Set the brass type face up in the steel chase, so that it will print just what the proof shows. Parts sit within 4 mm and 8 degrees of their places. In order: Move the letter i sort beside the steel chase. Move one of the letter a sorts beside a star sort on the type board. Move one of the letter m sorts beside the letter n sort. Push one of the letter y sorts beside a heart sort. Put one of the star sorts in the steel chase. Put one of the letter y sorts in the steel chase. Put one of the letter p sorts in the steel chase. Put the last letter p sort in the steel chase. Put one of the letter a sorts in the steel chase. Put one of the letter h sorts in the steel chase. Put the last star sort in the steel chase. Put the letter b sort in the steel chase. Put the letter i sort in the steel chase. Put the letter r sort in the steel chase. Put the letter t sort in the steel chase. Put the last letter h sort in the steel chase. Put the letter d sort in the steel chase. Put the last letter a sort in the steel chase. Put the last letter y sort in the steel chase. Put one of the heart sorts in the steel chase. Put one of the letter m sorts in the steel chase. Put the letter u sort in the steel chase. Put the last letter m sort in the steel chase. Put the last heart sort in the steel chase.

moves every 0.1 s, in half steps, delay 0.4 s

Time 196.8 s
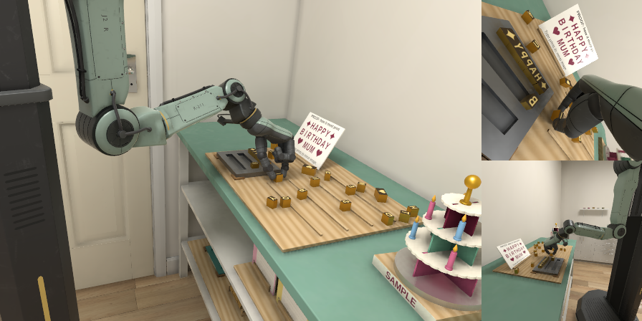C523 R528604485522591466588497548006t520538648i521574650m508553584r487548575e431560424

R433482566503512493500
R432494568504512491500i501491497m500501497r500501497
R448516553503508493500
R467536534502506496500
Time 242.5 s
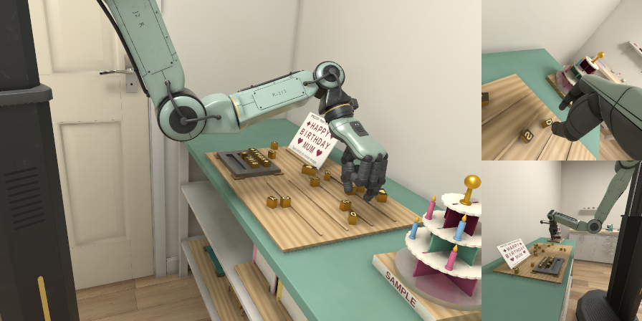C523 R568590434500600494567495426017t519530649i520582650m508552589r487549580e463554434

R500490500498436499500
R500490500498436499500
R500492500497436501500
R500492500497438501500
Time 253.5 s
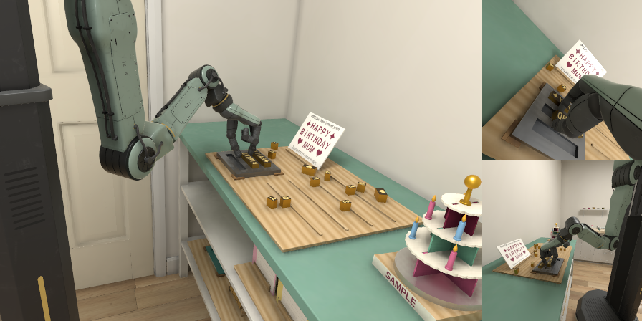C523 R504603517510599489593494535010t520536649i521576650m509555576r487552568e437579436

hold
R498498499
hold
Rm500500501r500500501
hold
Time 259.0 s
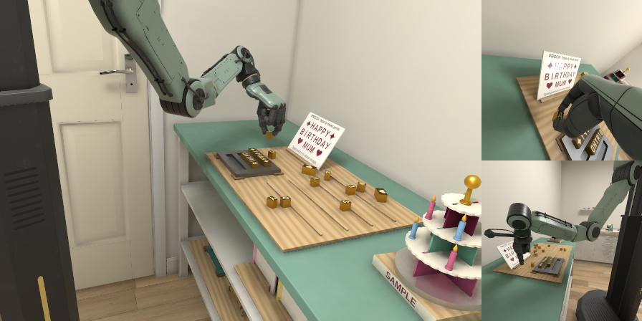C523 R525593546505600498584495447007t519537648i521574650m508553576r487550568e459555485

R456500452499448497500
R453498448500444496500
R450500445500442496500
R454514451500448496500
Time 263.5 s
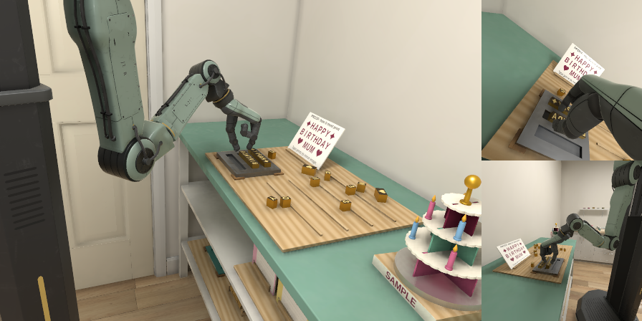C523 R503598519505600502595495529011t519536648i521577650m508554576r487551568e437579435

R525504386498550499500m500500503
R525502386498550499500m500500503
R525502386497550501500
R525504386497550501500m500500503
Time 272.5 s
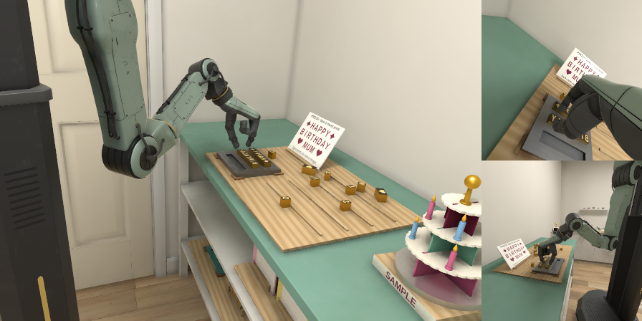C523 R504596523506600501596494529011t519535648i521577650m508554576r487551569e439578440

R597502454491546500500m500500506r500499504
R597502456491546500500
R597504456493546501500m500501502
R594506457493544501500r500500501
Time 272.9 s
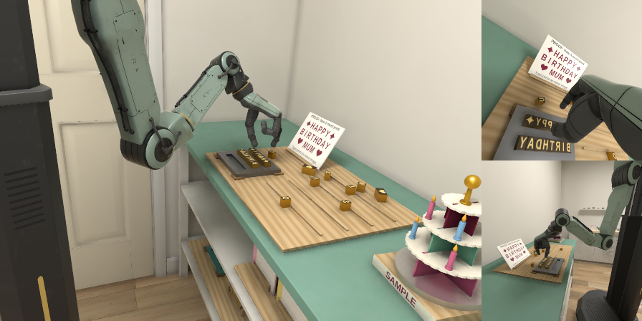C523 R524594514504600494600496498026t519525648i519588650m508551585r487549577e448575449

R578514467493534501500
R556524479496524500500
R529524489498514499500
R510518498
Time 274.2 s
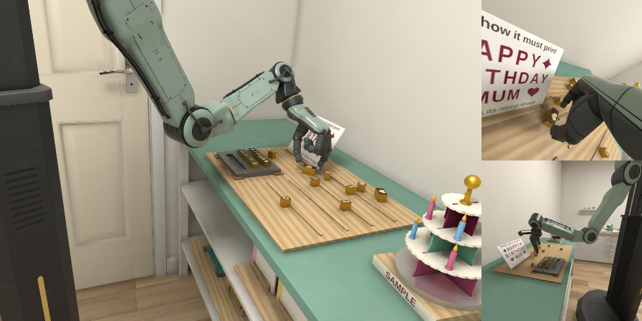C523 R553600501496599486588497453029t519523648i519589650m508553589r487549580e467566461

R503522503t501507499i501493499m500500497r500500497
R499518502t500502500i500497500m500500501r500499500
R499510502t500503501i500497501r500500501
Rt500502501i500498501
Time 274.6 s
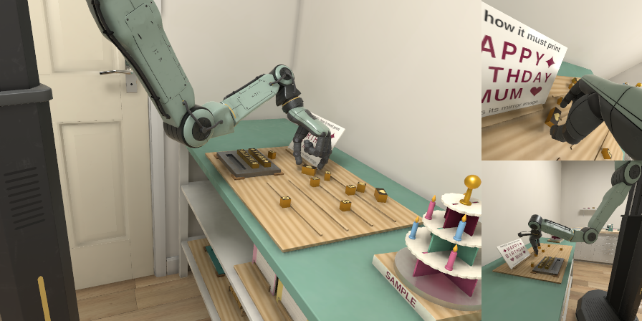C523 R553603502497599486589497454028t519524649i519589650m508553589r487549580e467566461

Rt500504500i500496500
Rt500502500i500499500
Rt500505499i501494499m500500499r500500499
Rt500510498i501490498m500500496r500500496
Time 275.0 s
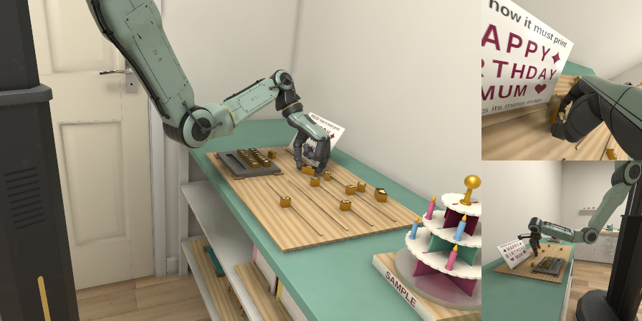C523 R553606502497599486589497454022t520527649i520585650m508552590r487548580e467567460

Rt501514497i502486497
R500498500m500500496r500500496
R500486500t501514497i502486497m500500496r500500497
R498472499500498500500m500500496r500500497
R489454500498486499500m500500496r500500497
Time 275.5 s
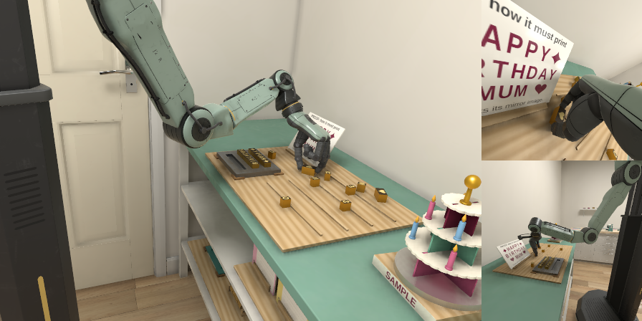C523 R553606502497599486589497454020t519529649i520583650m508553587r487549577e467567460

R477446498498472499500m500500496r500501497
R461456498497452501500
R451472498497438501500m500500496r500501497
R446486498497432501500
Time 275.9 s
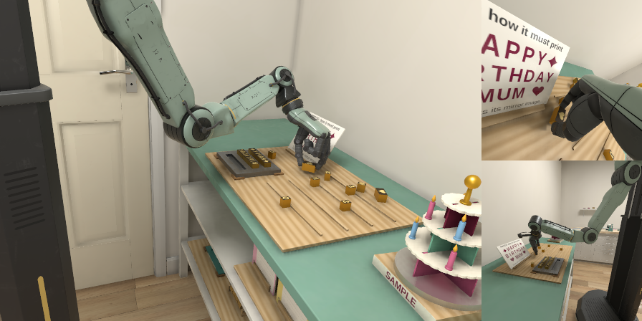C523 R553600502497599485591496458019t519529649i520583650m508553582r487549573e466567460

R446494498497432501500m500501497r500501497
R445498495497432501500
R445500495497432501500
R447498496498432499500
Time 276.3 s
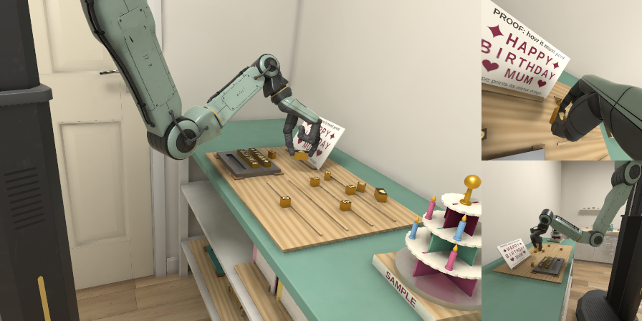C523 R543593502504599484600496500019t519529649i520583650m508553577r487550569e456573450

R447498496498432499500
R445500495500430500500
R445500495500430500500
R447498496498432499500
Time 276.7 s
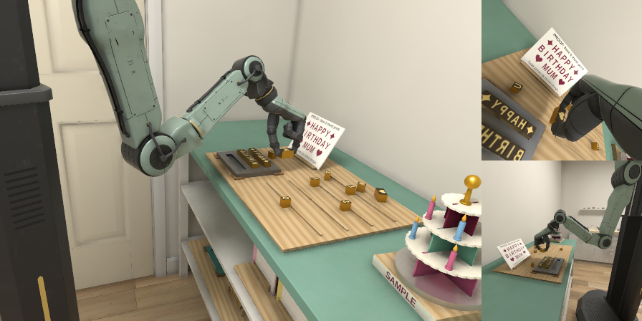C523 R531593501513598486586496551020t519529649i520583650m508554576r487551568e445578438

R448498494498432499500
R448500494499432502500
R448500494499432502500
R448504494500430500500
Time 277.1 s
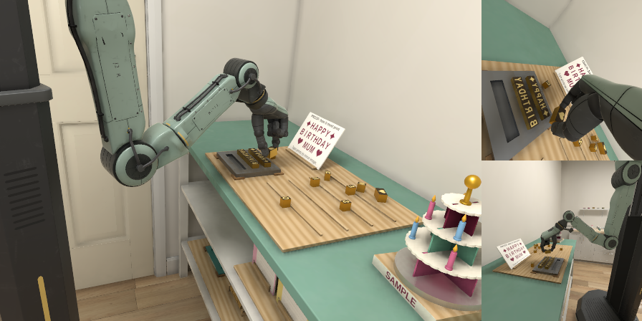C523 R519592500521598493548496588020t519529649i520583650m508554576r487551568e438579430

R450508495500432500500
R457520494500442500500
R467530496499454502500
R479534497499472502500
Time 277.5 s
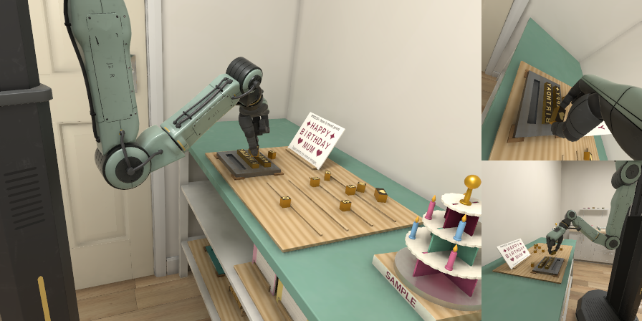C523 R509592499523597503504496600020t519529649i520583650m508554576r487551568e436579428

R494530499499490502500
R498520499
R500508500
hold
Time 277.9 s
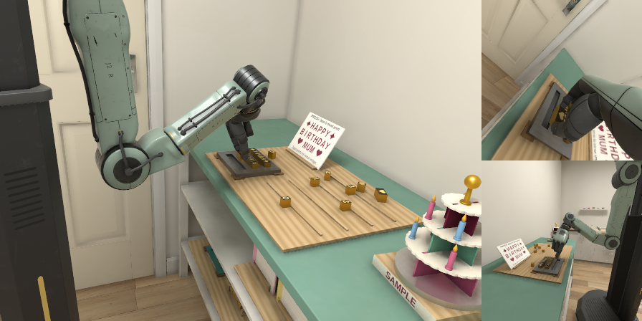C523 R500598499522597513463496593020t519529649i520583650m508554576r487551568e436580427

hold
R500500500
hold
hold
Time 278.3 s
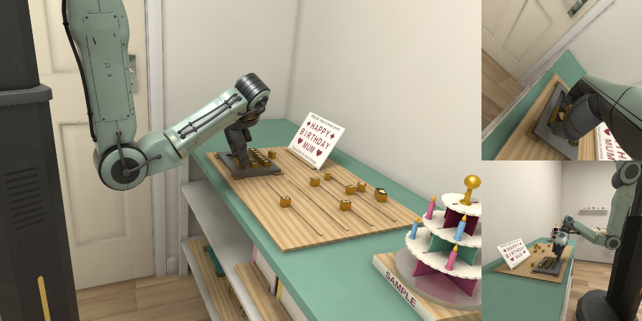C523 R500601499521597512462496593020t519529649i520583650m508554576r487551568e435580427

hold
R502502496
R504504495501502498500
R503504497500502496500
R501504498
R496504498501500498500
hold
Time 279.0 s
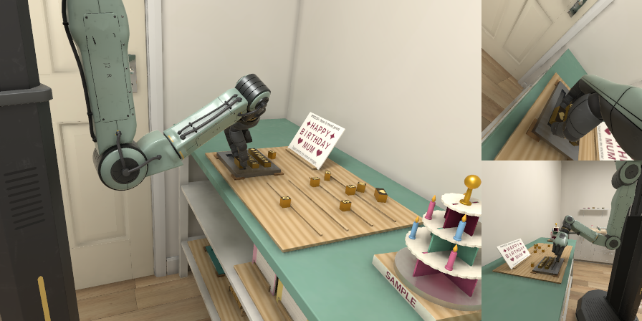C523 R500602498521597512463496593020t519529649i520583650m508554576r487551568e435580427

R500500500498500505500
R504502500496500509500
R505504498496500509500t503514497r500501500
R503502497497500507500
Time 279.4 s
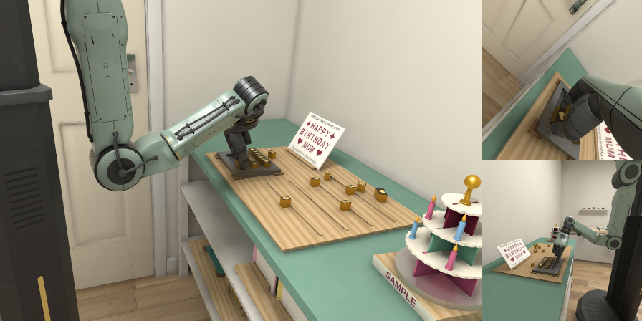C523 R500603498523597512463497593020t519529649i520583650m508554576r487551568e433580426

hold
hold
R501500498
hold
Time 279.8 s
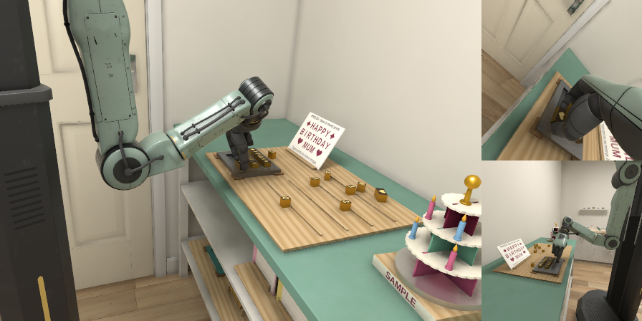C523 R501603498517598510463497593020t520529649i520583650m508554576r487551568e437579428

Rt501510498i501490498
Rt500503499i500496499
Rt500499500i500501500
hold
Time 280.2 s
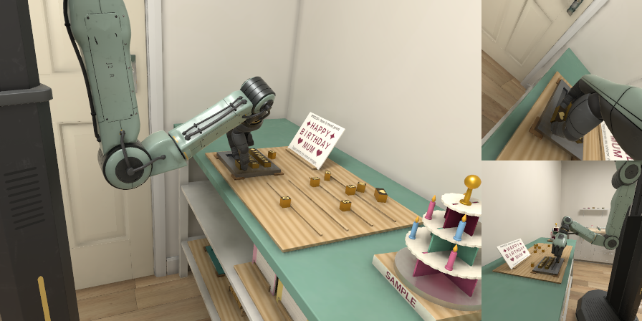C523 R501603498516598510463497593020t520530649i520583650m508554576r487552568e437579428

Rt500499500
Rt500499500i500500499
Rt500497500i500502500
Rt500497500i500503500
hold
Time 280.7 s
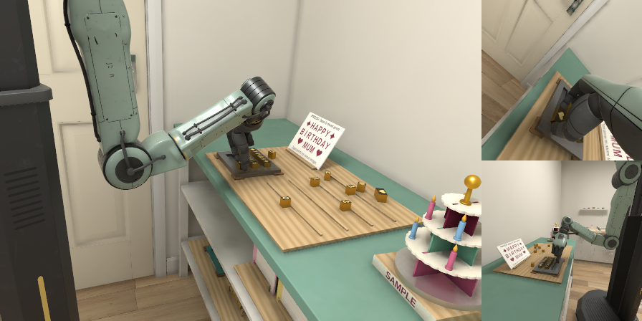C523 R501603497516598509463497593022t520528649i520585650m508554576r487552568e437579428

Ri500501500m500499504r500498504
R500498500m500500507r500499506
Ri500499500m500500507r500499506
Rm499500507r500499507
Rm499500506r500499506
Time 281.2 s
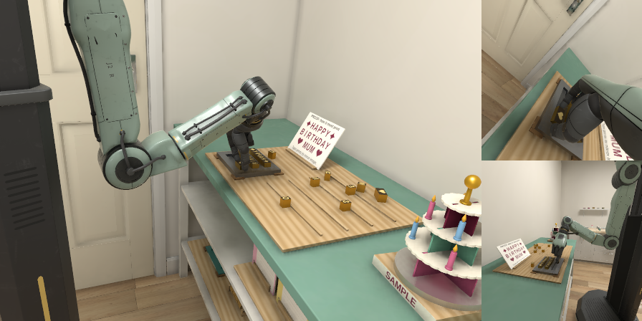C523 R501603497516598509463497593026t520525649i520588650m508554576r487552568e437579428

Rm500500503r500499505
R500498500m500500503
R500486500
R503474499502504501500m500500502
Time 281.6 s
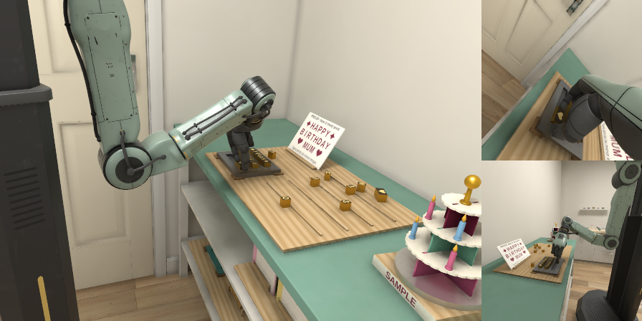C523 R501603497516598509463497593026t520525649i520588650m508553585r487549576e437579428

R516464498502516501500
R532460497499530502500t500501500i500497500m500500501
R550470496499548502500t499505500i500494500
R564486494499562502500t499508500
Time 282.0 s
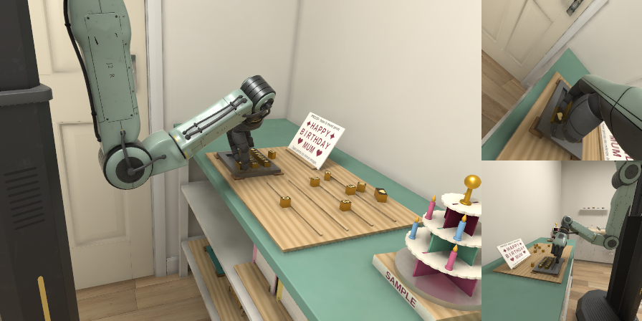C523 R501601497516598510463497593026t520525649i520588650m508553588r487549580e438579428

R569496494500566500500t499504500i500494500
R570500494500568500500t500504500i501494500
R571502493500568500500t500504500
R571502493501568498500t500503499i500496499
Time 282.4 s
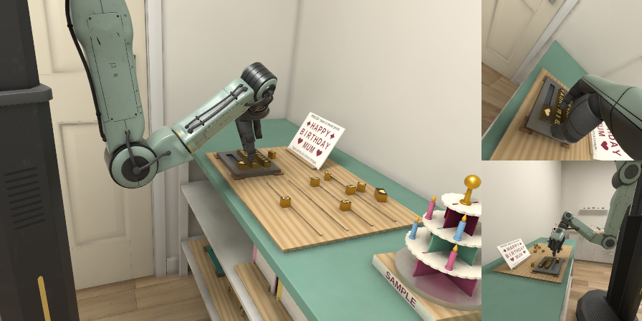C523 R508594497517598506485497599023t520526649i520585650m508552589r487549580e440579429

R571500493501568498500t501507498i501493498m500500498r500500498
R571502493500568500500t500501500i499500500m500500501r500499500
R571502493500568500500t500502500i500497500m500500499
R571502493499568497500t500505499i501494499m500500497r500500498
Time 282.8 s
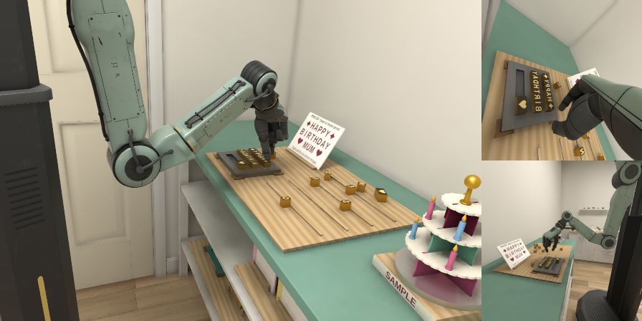C523 R525594495515599496542497591013t519533649i521578650m508552589r487549580e443579431

R573502493499568497500t500499500i500502500m500500501r500500501
R571502493501568498500t500498501m500500502
R572504491501568498500r500500502
R571506493499566497500t500498501
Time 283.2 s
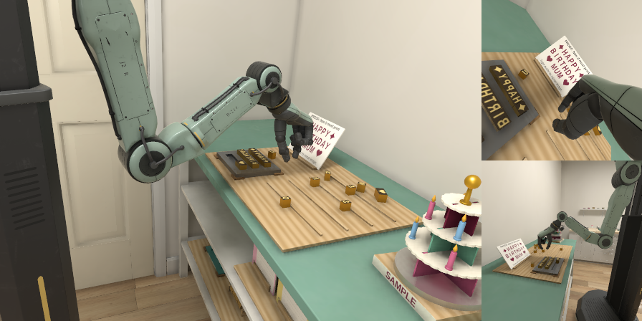C523 R541594493510599490582497557008t520536648i521575650m508552589r487548579e450577437

R559514496498556499500
R545520498498542499500
R527522499499524497500
R511518500501510498500
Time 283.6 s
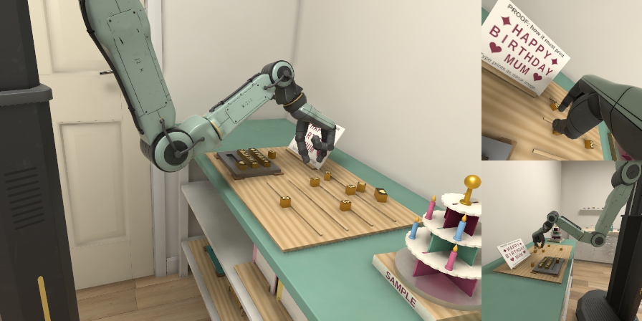C523 R557595491504599487600497509010t520536649i521577650m508553590r487548580e462572447

R502512501
hold
hold
hold
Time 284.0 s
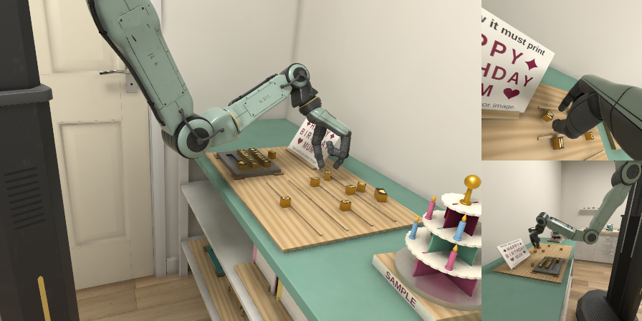C523 R565599490501599486598497482011t519535649i521577650m508553590r487548580e468569451

R498510504
R499520506t500501500i500499500
R500526504497500501500t500504499i500498499m500500499r500500499
R500524504t501508499i501495499m500500496r500500497
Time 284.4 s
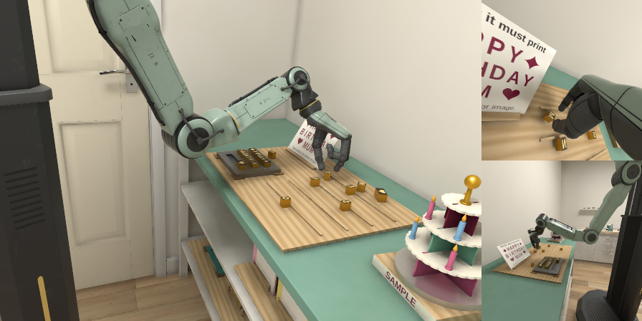C523 R565600491501599486598496482011t519535649i521577650m508553590r487548580e468569451

R501516503t500503500i500499500m499500500r499500500
R500508500t500503500i500499501m500500501r500500501
Rt499497500i499499501
Ri500497500
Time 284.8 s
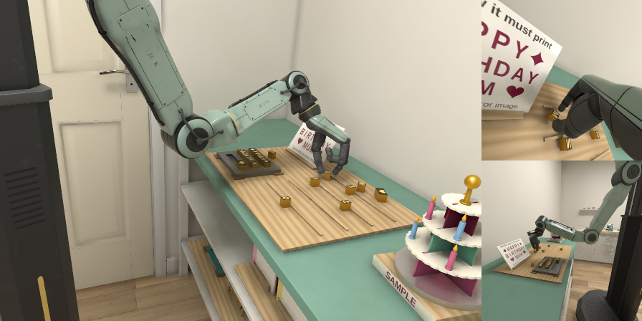C523 R565604491501599485598497482008t520537648i521576649m508553589r487548579e467569452

Ri500495500
Ri501495500
hold
Ri500499499
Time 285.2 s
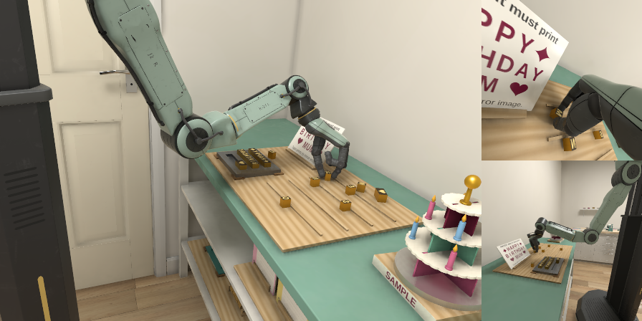C523 R565606492501599485598497482005t520539648i521574650m508553589r487548580e467570451

Rt501505499i501496498m500500499r500500499
Rt501509498i501493498m500499496r500500496
Rt501511498i501492498
Rt501509498m500500496r500500496
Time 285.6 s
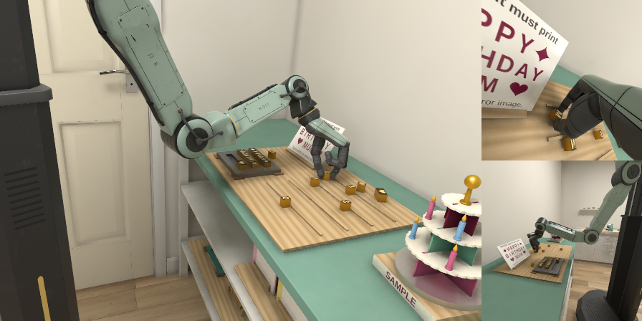C523 R565606492501599485598497482005t519537648i522570650m508553589r487548580e467570451

Rt501509498i501491497m500500496r500500497
Rm500500496r500500497
Rm500500496r500500497
R500498500m500500496r500501497
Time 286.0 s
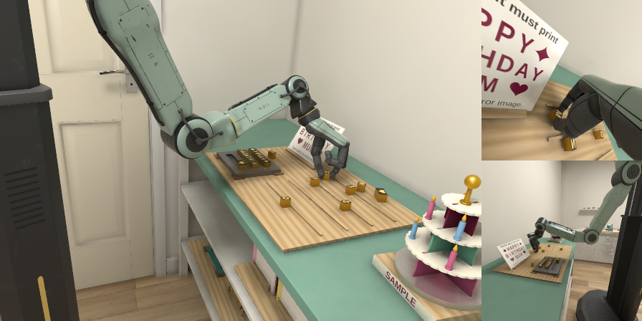C523 R565606492501599485598497482002t519539648i522569650m508552586r487548576e467570451

R499488502
R497474501500498500500m500500496r500501497
R487456505500488500500
R470446508500474500500
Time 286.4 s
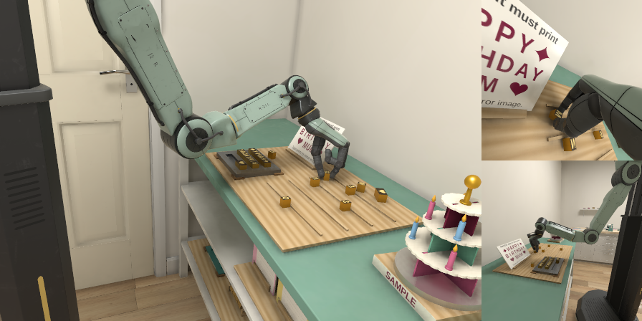C523 R565606492501599485598497482003t519539648i522569650m508552581r487548572e467570451

R448454514498454499500m500502498r500501498
R430472519497440501500
R423486520497434501500
R423494520497430501500r500501499
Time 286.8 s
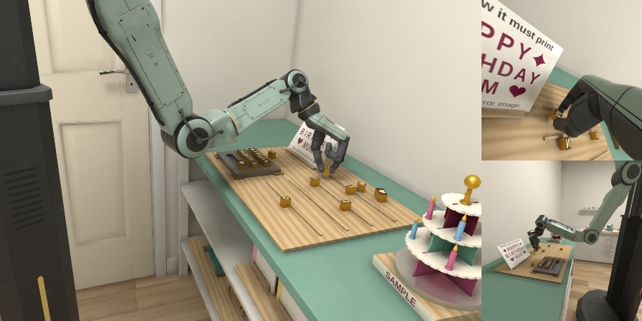C523 R563599493502599485599496489003t519539648i522569650m508553577r487550569e465570451

R423498520497430501500
R423498520498432499500
R423500520498432499500
R423500520498430499500
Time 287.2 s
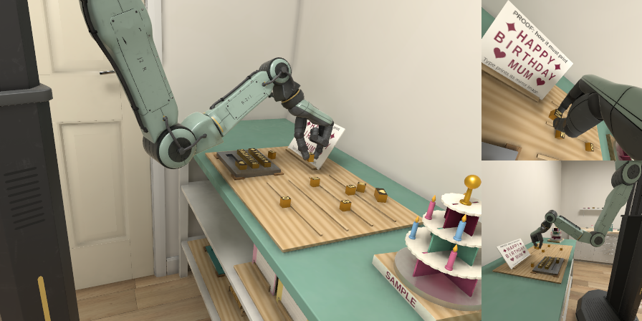C523 R548593497509598485594496534004t519539648i522569650m508554575r487551568e454576442

R424500518500430500500
R424500518500432500500
R424500518500432500500
R424500518500430500500
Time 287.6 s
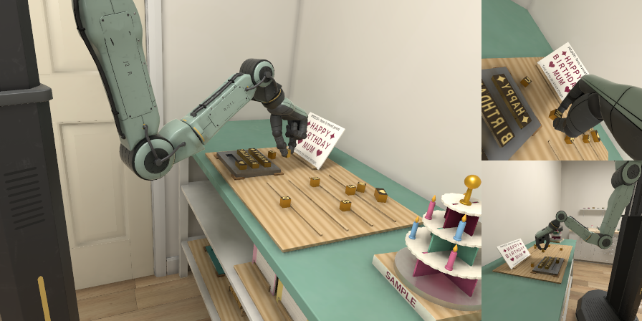C523 R533593501517598489569496572004t519539648i522569650m508554575r487551567e446578436

R424502518500430500500
R426506517500432500500
R438520516500442500500
R452532514499456502500
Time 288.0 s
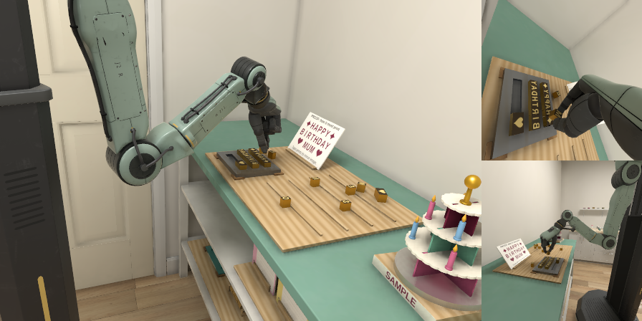C523 R516592505523597498523496597004t519539648i522569650m508554575r487551567e441579432

R471536507501474503500
R488532501501490503500
R498520499
R500508500
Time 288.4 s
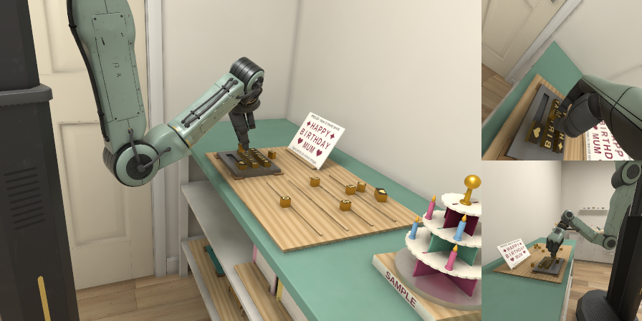C523 R501594509523597509474497596004t519539648i522569650m508554575r487551567e440579431

R500504500
Rt502510497
hold
hold
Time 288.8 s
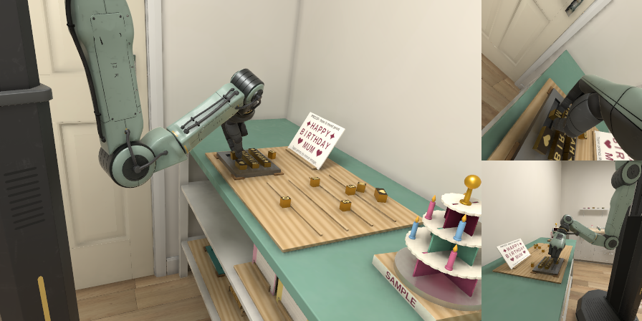C523 R497601510521597512462496593004t519539648i522569650m508554575r487551567e438579430

R504502502500504500500
R505504504501510503500
R501506503502508501500
R498506499501502498500
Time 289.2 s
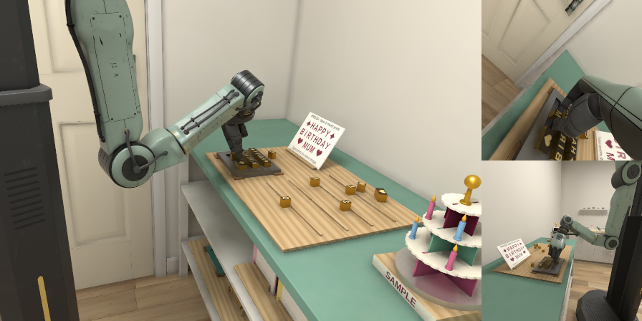C523 R497601510521597512462496593003t519539648i522569650m508554575r487551567e438579430

hold
R498500499
R500502500498500504500
R502504501496500509500
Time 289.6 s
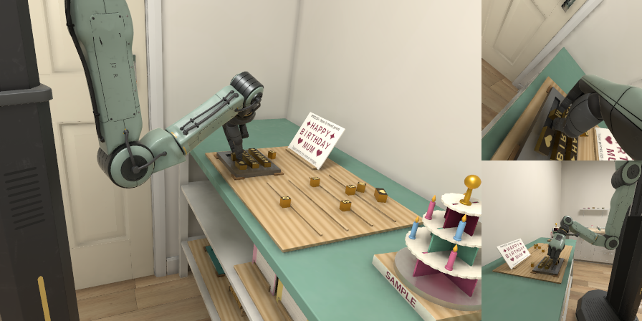C523 R497602511521597512467496594003t519539648i522569650m508554575r487551567e437579429

R504504502495500511500
R504504502497500507500
hold
hold
